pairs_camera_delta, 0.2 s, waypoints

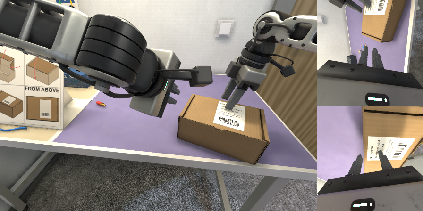R 217 -16 454, -21 78 60, -17 57 -80, 47. L 34 -23 348, 41 16 90, -34 94 -2, 14. Base. Head 18 34. Camera 347, 0 -83 -56

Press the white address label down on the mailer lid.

R: position x=+0 y=+1 z=-3 rotation rx=+2.5 ry=+0.1 rz=-0.3 grip=-1 | L: position x=-18 y=-5 z=+1 rotation rx=-0.1 ry=+1.6 rz=+1.2 | head pan=-0.1 tilt=+0.0
